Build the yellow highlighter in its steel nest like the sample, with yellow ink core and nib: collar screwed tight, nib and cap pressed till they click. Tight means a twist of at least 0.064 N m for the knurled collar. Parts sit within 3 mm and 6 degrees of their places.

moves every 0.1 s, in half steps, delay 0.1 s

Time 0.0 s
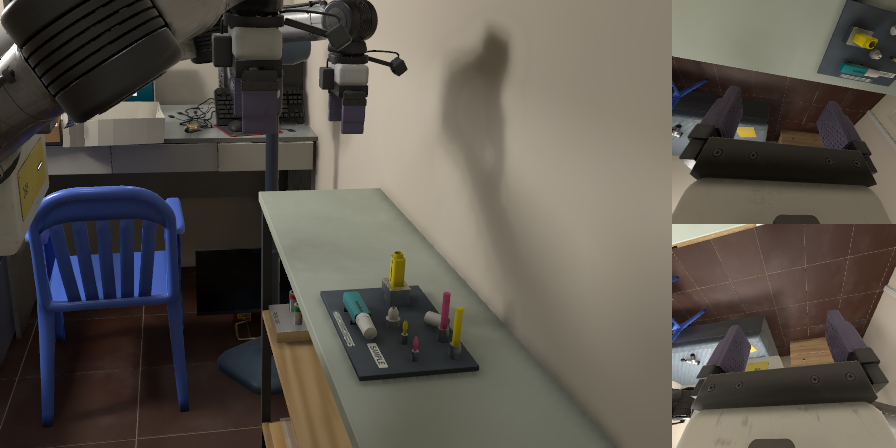C520 R478547474500600500521500402094e456515397 L509570579500600500521500402094e442537624

hold
B500498495
B500493483
B500486467
B500479452
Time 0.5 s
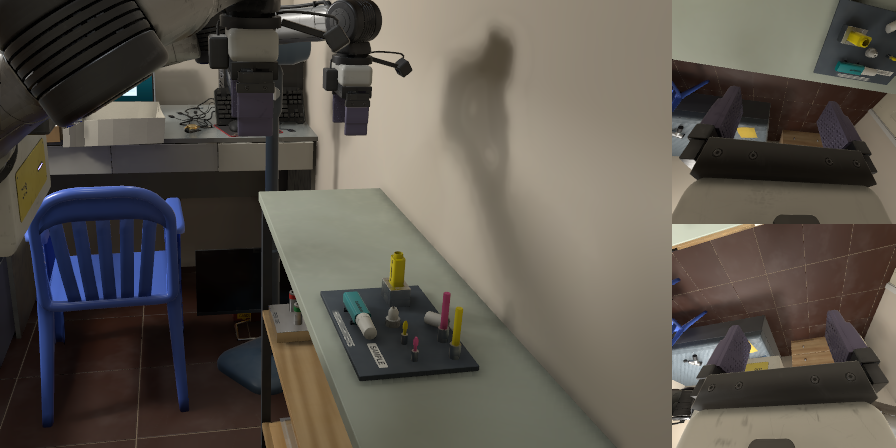C520 R477548469500600500518500402094e454515394 L511570573500600500518500402094e444537621

B501473440
B503471434
B505471433
B505472435
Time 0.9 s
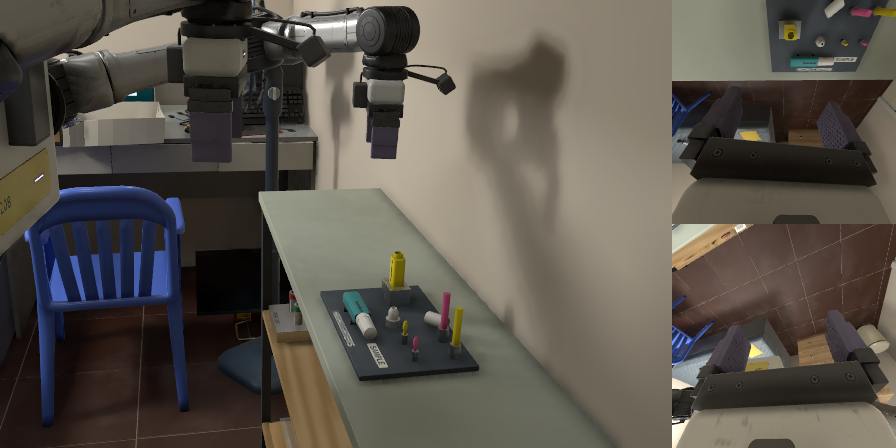C520 R471547438500600500500500400094e436515371 L524570533500600500499500400094e465537596

B506475442
B506481453
B504487468
B502494485
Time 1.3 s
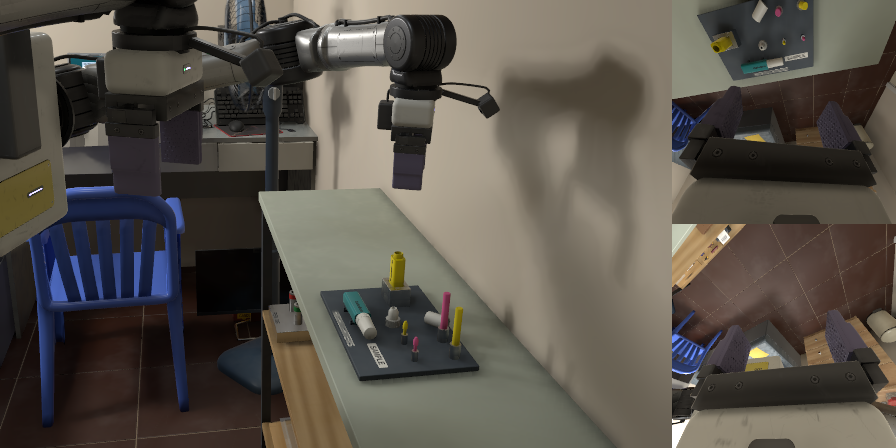C520 R463547412500600500483500401094e415515351 L530570498500600500483500401094e484537567

hold
hold
hold
hold
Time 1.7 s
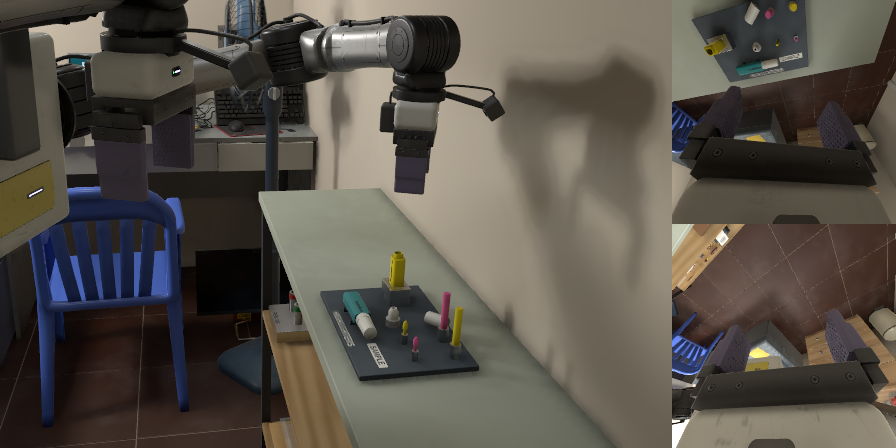C520 R462548411500600500482500402094e412515348 L530570496500600500482500402094e486537563

hold
E511502
E536505
E569510
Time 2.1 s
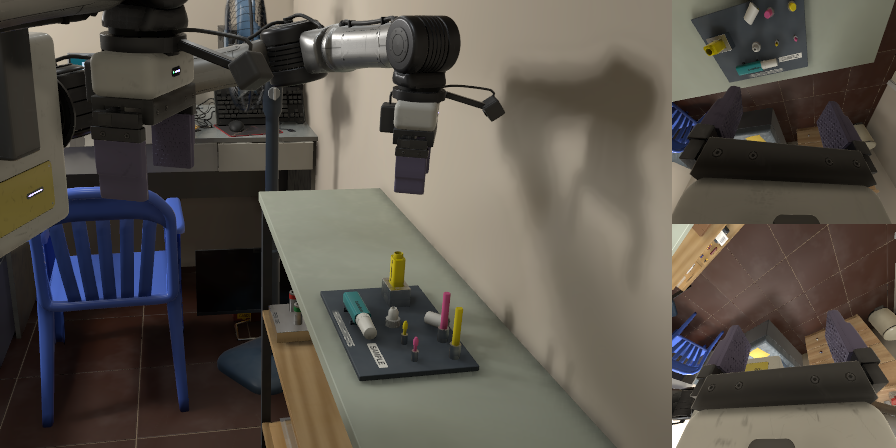C520 R462547411500600500482500402094e412515348 L530570496500600500482500402094e486537563

E601515
E623518
E631519
E624518
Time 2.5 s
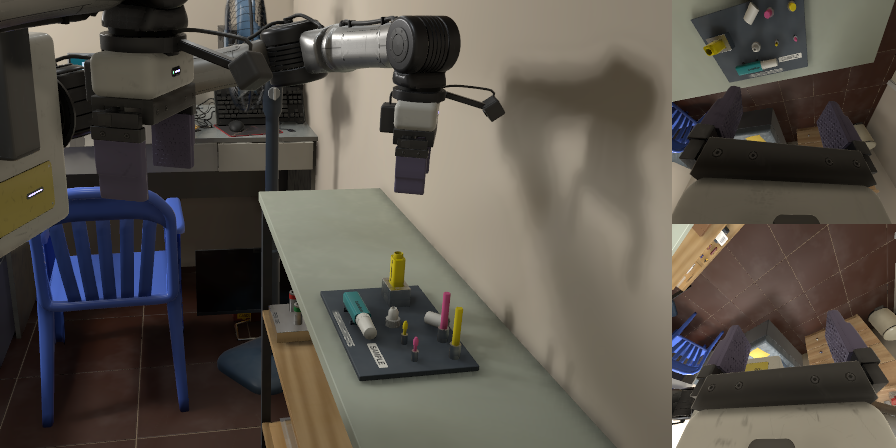C520 R462547411500600500482500402094e412515348 L530570496500600500482500402094e486537563

E603515
E569510
hold
hold
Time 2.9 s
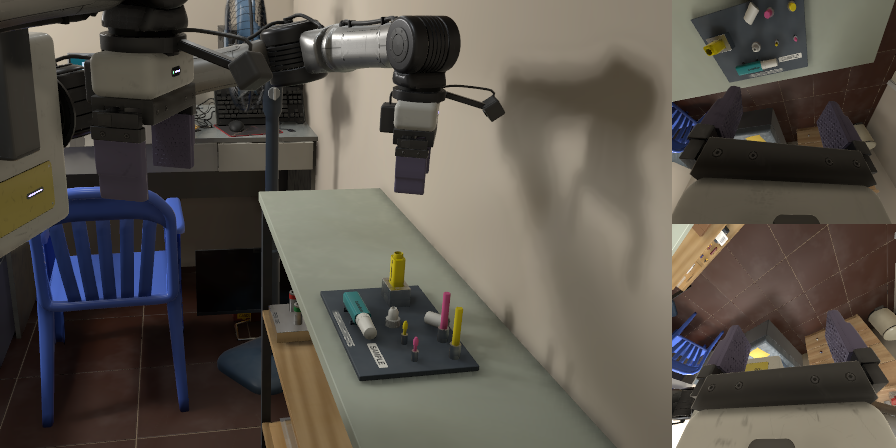C520 R462547411500600500482500402094e412515348 L530570496500600500482500402094e486537563

hold
hold
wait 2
L502502501500500500460
L511518497500498500460
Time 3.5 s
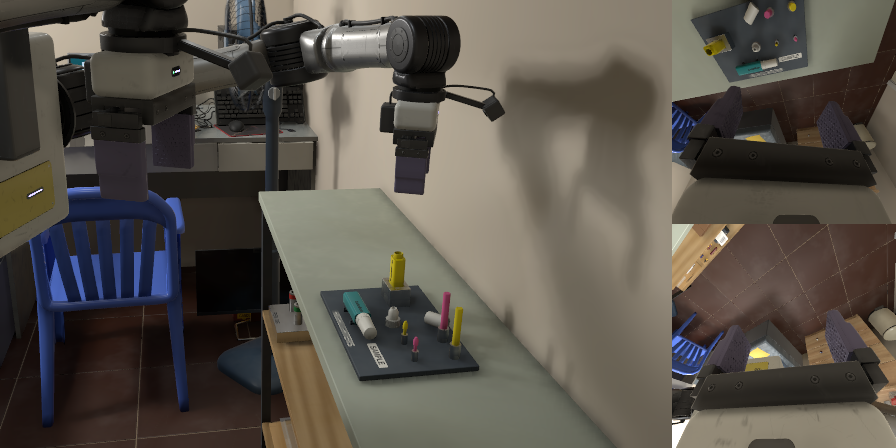C520 R462547411500600500482500402094e412515348 L530570496500600500482500402094e486537563

L523538495500496500460
L539568489500492500500
L555592486500488500460
L564606484500488500460
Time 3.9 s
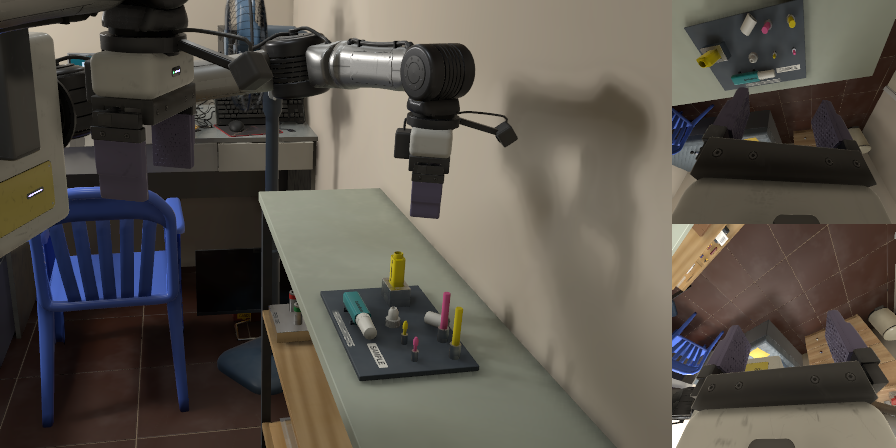C520 R462547411500600500482500402094e412515348 L537582494500600500487500401073e488541560

L562606484501488498460e513550445
L550596488499490497468e511544453
L536578492499494497500
L520556496
